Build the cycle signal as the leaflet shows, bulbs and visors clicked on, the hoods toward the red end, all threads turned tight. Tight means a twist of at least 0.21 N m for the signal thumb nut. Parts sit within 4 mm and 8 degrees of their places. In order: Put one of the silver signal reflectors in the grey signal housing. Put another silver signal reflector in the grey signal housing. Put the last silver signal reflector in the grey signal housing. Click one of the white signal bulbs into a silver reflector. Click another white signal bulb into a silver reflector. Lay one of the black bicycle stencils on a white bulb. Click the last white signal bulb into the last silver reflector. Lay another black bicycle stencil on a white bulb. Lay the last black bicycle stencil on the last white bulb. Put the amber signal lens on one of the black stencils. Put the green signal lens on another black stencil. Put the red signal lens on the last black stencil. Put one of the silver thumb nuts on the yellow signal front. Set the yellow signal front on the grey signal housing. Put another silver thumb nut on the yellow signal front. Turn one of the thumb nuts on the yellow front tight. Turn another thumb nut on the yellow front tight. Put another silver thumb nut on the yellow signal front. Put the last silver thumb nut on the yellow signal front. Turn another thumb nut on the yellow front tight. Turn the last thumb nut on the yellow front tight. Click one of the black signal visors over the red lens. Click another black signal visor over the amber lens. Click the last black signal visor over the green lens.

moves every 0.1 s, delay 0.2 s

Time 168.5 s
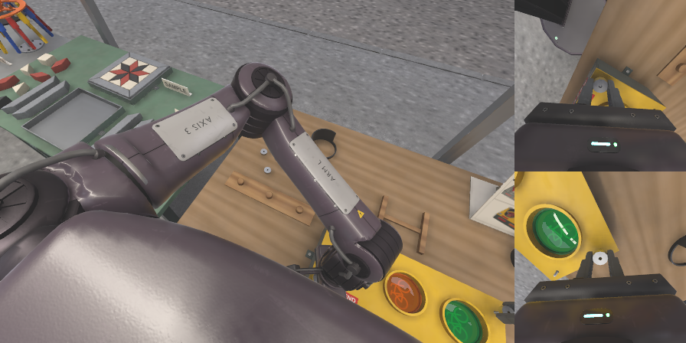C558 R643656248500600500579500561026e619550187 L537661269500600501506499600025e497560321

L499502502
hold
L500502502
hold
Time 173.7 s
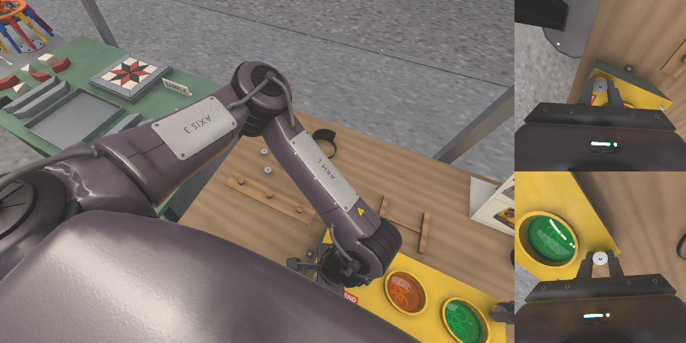C558 R643661249500600500591500542026e620551190 L537661269499600499529501596025e498558321

R498499499500551500500 L499500500500549499500e505492496
R498499499500551500500 L499500500499549499500e502497498
R498499500500551500500 L499500501499549499500e500502499
R498499499500550500500 L499500501500549499500
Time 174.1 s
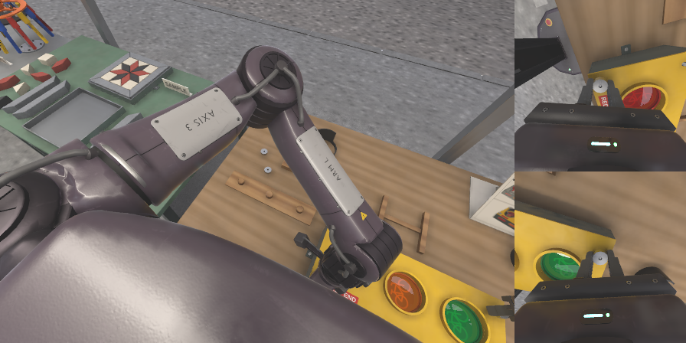C558 R643661249500600500595500468026e620551190 L537661269499600499585501552025e500553320

R498499499500550500500 L500500501500549499500e500501500
R498499499501551501500 L500500501500549499500e498503502
R498499499500551500500 L500500501499549499500e499501501
R498499500500550500500 L501500501499549499500e500499500
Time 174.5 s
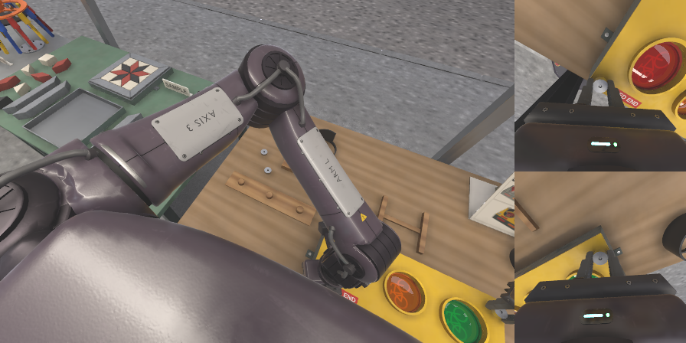C558 R643661249500600500545500411026e620552190 L537661269499600499598501480025e500553320

R498499500500550501500 L501500501500548499500e500501500
R498499500500550501500 L501500501500548498500e499501501
R498499500500550500500 L501500500499549498500e500499500
R498499500500550500500 L501500500499549499500e499500501
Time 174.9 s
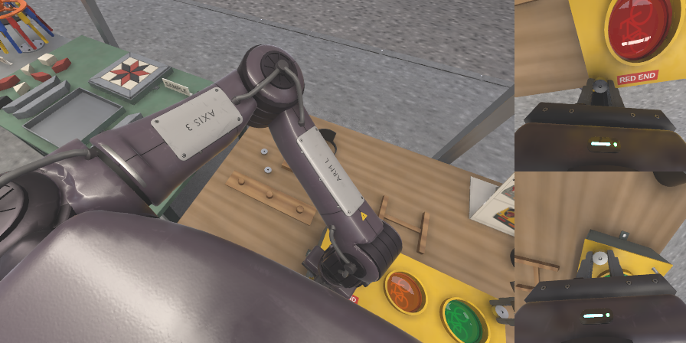C558 R643661249500600500469500405026e620553189 L537661269499600499558500419025e500553320

R498499499501550500500 L501500500499549499500e499500501
R498499499501550500500 L502500500499549499500e498502502
R498499499500550501500 L502500499499548498500
R498499500500551501500 L502500499499548499500e500501500
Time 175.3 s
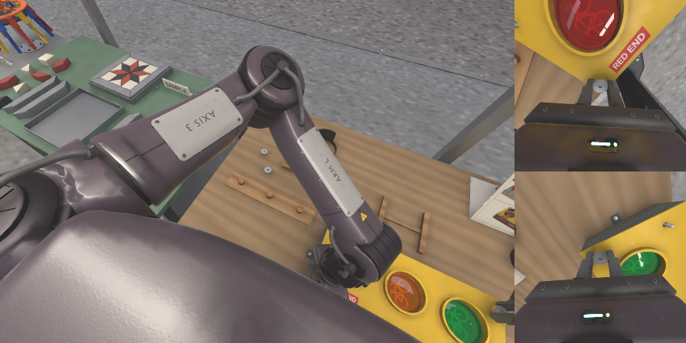C558 R643661248500600500412501453026e620553189 L537661269498600500486500401025e500553319

R498499500500551500500 L501499499499549499500e498502502
R498499500500550500500e501500503 L501499499498549499500e498504501
R498499499500550501500 L501499499499549499500e500498500
R498499499500550501500 L501499498499549499500e500500500
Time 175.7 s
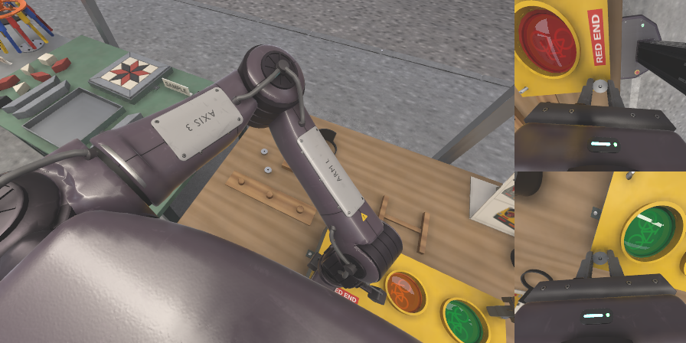C558 R643660249500600500404500529026e620553189 L537660269499600500423499436025e500552320

R498499499500550500500 L501499498499549499500e498502502
R498499499500550500500 L501499498498549499500e499499501
R498499500501548500510 L500499498499547499510
R498499500501537500508 L500499498499536499509
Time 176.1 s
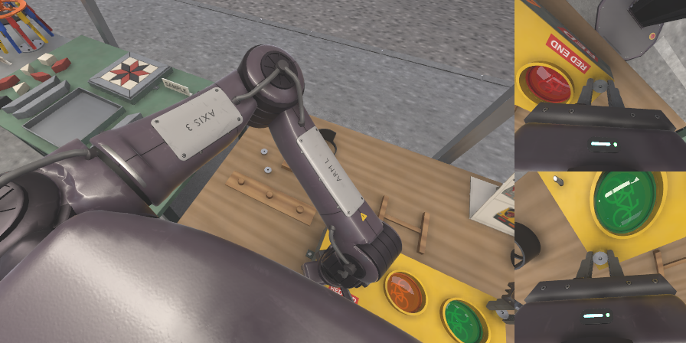C558 R643661248500600500452500588026e620553189 L537661269499600500400499506025e500552319

R498499499500519501500 L500499498499519500500
R498499499500489501500 L500499498499489500500
R499498500500462500500 L498500500500463500500
R499498501500450499500 L498500500500452500500
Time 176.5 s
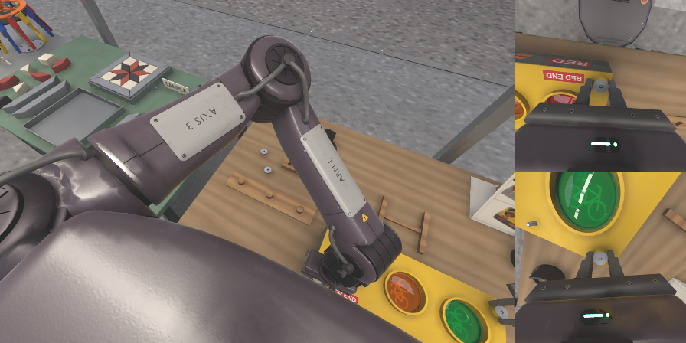C558 R643661248500600500491500600035e620554189 L538661269499600499411500545035e501550319

R499499501501448499500 L498500500500450500500
R498499500500448500500 L498500500501449500500
R499499499500448500500e502498505 L499499499501449500500
R499499499500448500500 L499499499500450500500
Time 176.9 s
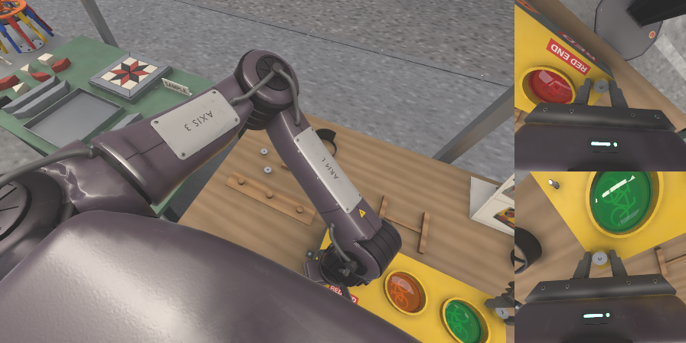C558 R643661248500600501425500567034e620554188 L537661269500600499404499474034e498558321

R499499499500448499500 L498500499500450500500
R498499499500447499500 L498500500500450501500e498507500
R498498500500448500500 L499499500500450501500e501501499
R499499500500448500500 L499499499501450500500e502499499
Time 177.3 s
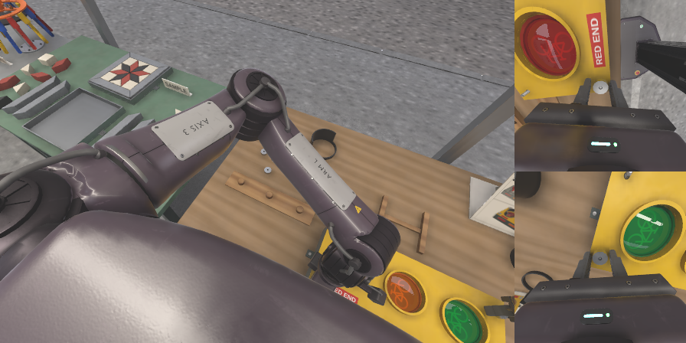C558 R643661248500600500400500492034e620553189 L537661269500600499450499413034e495564322

R499499499500448500500 L499500499501449500500e501501499
R499499499500448499500 L499500499500449500500e501500499
R499499500500448499500 L498499500500450500500e500500500
R498499500500448500500 L498499500500450500500e501498500
